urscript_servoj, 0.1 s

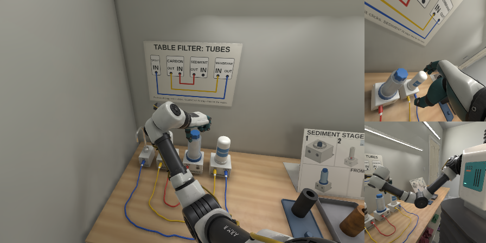R joints 37 11 88 -48 -105 58, 495 -446 293, 3 -32 -95, 8 -95 32, 81, tips 15 -1 124, 24 95 125, 6 95 125, -10 40 66, -22 39 59. Torso joints 422. Base. Head -36 33. Camera 68 -56 725, 68 -49 -55, -58 -81 0
servoj([0.6494, 0.1918, 1.5394, -0.8318, -1.8373, 1.0085])
rq_move(41)
set_thumb([0.015, -0.001, 0.124])
set_index([0.024, 0.095, 0.125])
set_middle([0.006, 0.095, 0.125])
set_ring([-0.010, 0.040, 0.066])
set_little([-0.022, 0.039, 0.059])
set_torso([0.422])
set_base([0.000, 0.000, 0.0000])
set_head([-0.6212, 0.5753])

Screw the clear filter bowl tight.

servoj([0.4921, 0.1338, 1.7306, -0.9755, -1.7396, 0.9309])
set_little([-0.021, 0.039, 0.060])
set_base([0.000, 0.000, 0.0002])
